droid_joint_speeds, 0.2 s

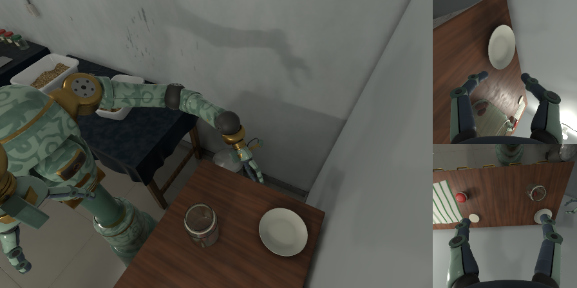R joints 147 12 -132 56 -33 105 120, 396 -101 421, 0 0 -100, 0 100 0, 83, tips 0 -50 96, 0 49 97. L joints 48 51 -39 88 -111 52 -10, 533 235 121, 70 -36 -62, 52 -35 78, 40, tips 0 26 97, 0 -26 97. Torso joints 747. Camera 629 -81 699, -35 51 -79, 87 49 -7

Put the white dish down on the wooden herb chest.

[0.00, 0.00, 0.00, 0.00, 0.00, 0.00, 0.00, 0.00, 0.000, 0.000, 0.000, 0.000, 0.000, 0.000, 0.01, 0.01, 0.01, 0.02, 0.00, 0.02, 0.02, 0.51, 0.000, 0.000, 0.000, 0.000, 0.000, 0.000, 0.000]
